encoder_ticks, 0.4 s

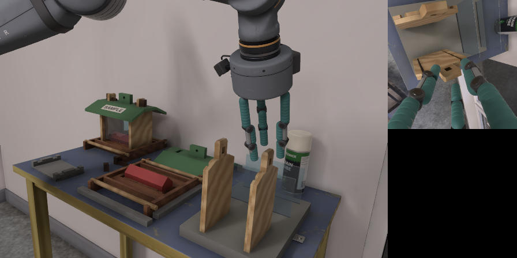R joints 37 -5 54 43 -3 83 -25, 708 -303 207, 37 17 -91, 52 78 35, 42. Torso joints 846. Base. Camera 295 -697 385, 51 82 -26, 86 -51 5
2468,1992,2662,2541,2013,2998,1762,42,846,0,0,2048

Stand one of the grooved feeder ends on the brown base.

2475,1982,2660,2663,2085,2849,1767,42,846,0,0,2048
